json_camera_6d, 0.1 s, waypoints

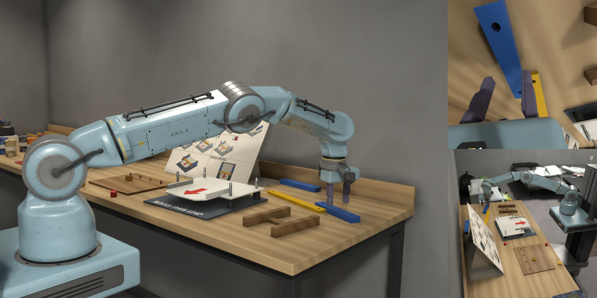R 293 140 1266, -1 99 17, -90 6 -43, 43. Base. Camera 379, 1 -99 -16
{"arm": {"position": [0.293, 0.140, 1.266], "rotation": [0.432, 0.156, -0.888, -0.902, 0.063, -0.427], "gripper": 0.043}, "base": [0.000, 0.000, 0.000]}

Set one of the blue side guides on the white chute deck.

{"arm": {"position": [0.293, 0.140, 1.266], "rotation": [0.431, 0.152, -0.889, -0.902, 0.062, -0.427], "gripper": 0.043}, "base": [0.000, 0.000, 0.000]}
